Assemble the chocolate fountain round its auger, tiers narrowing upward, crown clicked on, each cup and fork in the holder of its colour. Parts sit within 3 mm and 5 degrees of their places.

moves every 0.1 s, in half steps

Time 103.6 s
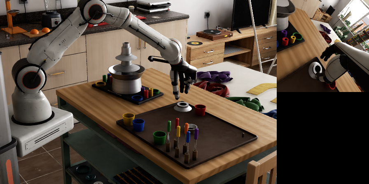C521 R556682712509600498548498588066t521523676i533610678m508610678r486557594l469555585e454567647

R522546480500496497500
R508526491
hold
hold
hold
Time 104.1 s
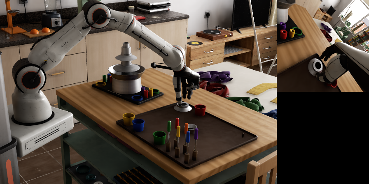C521 R558687710510599498546497589066t521523676i533610678m508610678r486557594l469555585e458571646

hold
hold
R496498502
R494498503
hold
hold
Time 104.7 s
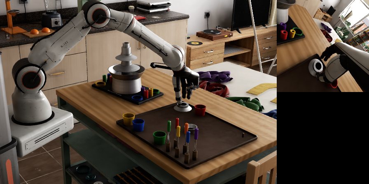C521 R558687710510599498546498589066t521523676i533610678m508610678r486557594l469555585e458571647

hold
R497508500501498499500
R497518500
R497524500
R499524499
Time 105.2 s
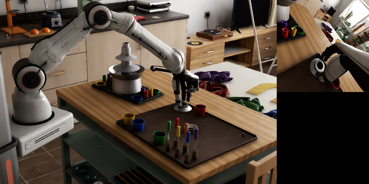C521 R558691711510599498546497589066t521523676i533610678m508610678r486557594l469555585e459572647

R499520499
R499512499
R497504500
hold
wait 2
Rt500506500i500495500m501494500
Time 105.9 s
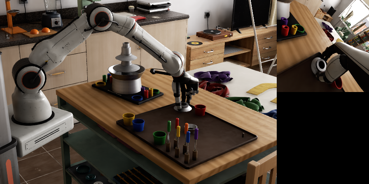C521 R558694711511599498546497589066t521523676i533610678m508610678r486557594l469555585e460574648

Rt500511500i500489500m501489500
R499496499t500504500i500498500m500498499l501500499
Rt500509499i500497500m500497499r500501497l501501497
Rt501515497i499496499m499495498r500500496l501501496
R497496500t501515497i499493499m500493498r500500496l501501496
